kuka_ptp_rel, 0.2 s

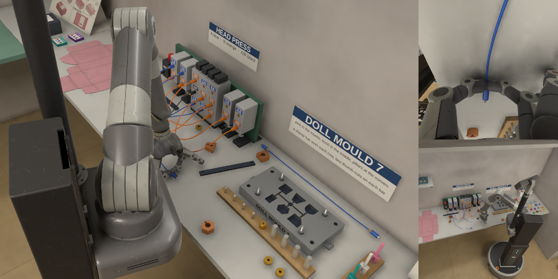R joints -74 56 -7 108 -21 27 58, 280 411 3, 14 -17 -98, 94 32 8, 0, tips 0 -14 156, 30 118 163, 0 7 158, -30 116 164. Torso joints 867. Base. Camera -22 -604 1107, 30 69 -66, 94 -35 6

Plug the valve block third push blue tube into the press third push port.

SET_thumb({thumb_x 0.0, thumb_y -1.8, thumb_z 2.7})
SET_index({index_x 0.0, index_y -4.2, index_z 3.1})
SET_middle({middle_x 0.0, middle_y 1.7, middle_z 2.8})
SET_ring({ring_x 0.0, ring_y -4.5, ring_z 3.2})
